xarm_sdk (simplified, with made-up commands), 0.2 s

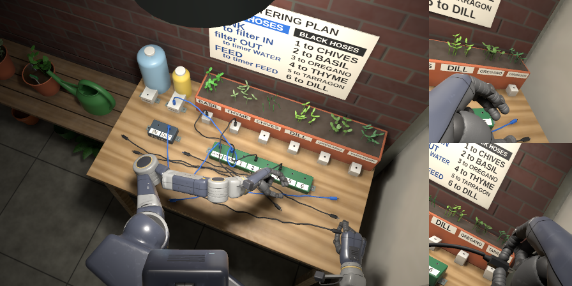R 482 -230 1090, 48 41 -78, 76 25 60, 1, tips 17 35 106, 18 57 108, 6 45 63, -10 43 56, -22 42 51. L 481 -9 1107, 21 -83 -52, -97 -26 2, 28, tips 15 -25 125, 23 -68 125, 6 -68 125, -10 -40 66, -21 -39 59. Base. Camera 25 -100 2372, 33 27 -91, 61 -79 -2
right.set_servo_cartesian([481.8, -229.7, 1090.3, 142.5, -11.1, 116.6])
right.set_gripper_position(10)
right.move_thumb(17.4, 35.0, 106.0)
right.move_index(18.5, 57.0, 107.6)
right.move_middle(6.3, 45.3, 62.7)
right.move_ring(-10.2, 42.5, 55.8)
right.move_little(-21.9, 41.6, 51.1)
left.set_servo_cartesian([480.9, -8.8, 1106.9, 178.2, -58.8, -73.4])
left.set_gripper_position(249)
left.move_thumb(15.1, -25.3, 124.6)
left.move_index(23.4, -68.4, 125.1)
left.move_middle(5.9, -68.3, 125.3)
left.move_ring(-9.7, -40.2, 65.8)
left.move_little(-21.5, -39.4, 59.1)
base.move(0.0, 0.0, 0.0)

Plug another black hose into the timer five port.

right.set_servo_cartesian([482.5, -229.2, 1139.2, 134.4, -11.9, 120.2])
right.set_gripper_position(0)
right.move_thumb(18.4, 41.8, 103.0)
right.move_index(19.4, 50.5, 104.4)
right.move_middle(6.3, 44.5, 62.9)
right.move_ring(-10.7, 42.1, 56.3)
right.move_little(-21.2, 40.8, 51.8)
left.set_servo_cartesian([480.7, -8.5, 1107.0, 178.1, -58.8, -73.4])
left.move_thumb(15.0, -25.1, 123.8)
left.move_index(23.4, -67.8, 125.1)
left.move_ring(-9.8, -40.3, 65.5)
left.move_little(-21.3, -39.4, 59.5)
base.move(-0.2, 0.1, 0.0)
